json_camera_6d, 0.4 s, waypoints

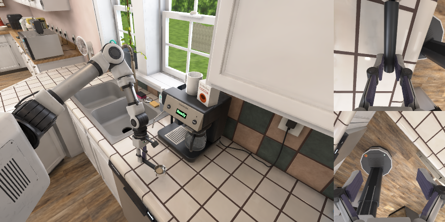R 19 349 180, -1 82 57, -5 57 -82, 96. L -128 247 904, 1 93 37, -62 29 -73, 20. Camera 786, 1 -82 -57
{"right": {"position": [0.019, 0.349, 0.180], "rotation": [0.999, 0.038, -0.033, -0.049, 0.569, -0.821], "gripper": 0.096}, "left": {"position": [-0.128, 0.247, 0.904], "rotation": [0.786, 0.221, -0.577, -0.618, 0.295, -0.729], "gripper": 0.020}}

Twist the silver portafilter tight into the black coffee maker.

{"right": {"position": [0.018, 0.349, 0.180], "rotation": [0.999, 0.037, -0.033, -0.049, 0.569, -0.821], "gripper": 0.096}, "left": {"position": [-0.123, 0.222, 0.905], "rotation": [0.971, 0.074, -0.226, -0.236, 0.419, -0.877], "gripper": 0.000}}
